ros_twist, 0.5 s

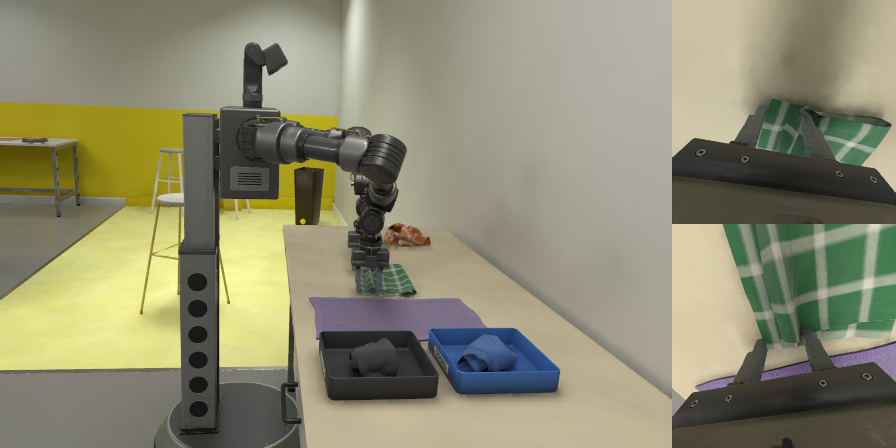R 402 -288 840, 0 0 -100, 99 -12 0, 50. L 428 -78 839, 0 0 -100, 99 -12 0, 50. Base. Camera 56 -1819 1385, 15 96 -22, 99 -14 5

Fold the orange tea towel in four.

right_twist: {linear: {x: -0.010, y: -0.002, z: 0.039}, angular: {x: 0.00, y: 0.00, z: 0.00}}
right_gripper: {position: 0.052}
left_twist: {linear: {x: -0.011, y: 0.004, z: 0.039}, angular: {x: 0.00, y: 0.00, z: 0.00}}
left_gripper: {position: 0.052}
cmd_vel: {linear: {x: 0.000, y: 0.000}, angular: {z: 0.000}}
